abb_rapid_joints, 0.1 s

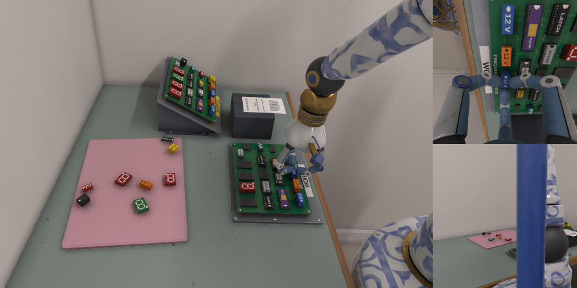R joints 13 14 -33 130 15 37 -30, 318 -231 35, 5 -1 -100, 89 -46 5, 16, tips 0 -14 134, 13 9 132, -16 9 133. Torso joints 483. Base. Camera 526 374 594, -3 -78 -63, -100 -1 6
MoveAbsJ [13.1,13.7,-32.8,129.7,15.3,37.1,-29.9], vmax, fine, tool0;
g_MoveTo 15.9;
Set_thumb [0.0,-14.0,133.9];
Set_index [12.7,9.4,131.8];
Set_middle [-15.6,9.0,132.6];
Set_torso [482.9];
Set_base [0.0,0.0,0.0];

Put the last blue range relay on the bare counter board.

MoveAbsJ [13.0,13.7,-32.8,129.5,15.2,37.3,-29.8], vmax, fine, tool0;
g_MoveTo 19.4;
Set_thumb [0.0,-16.6,133.8];
Set_index [13.7,9.8,131.7];
Set_middle [-17.1,10.0,132.6];
Set_base [-0.1,0.0,0.0];
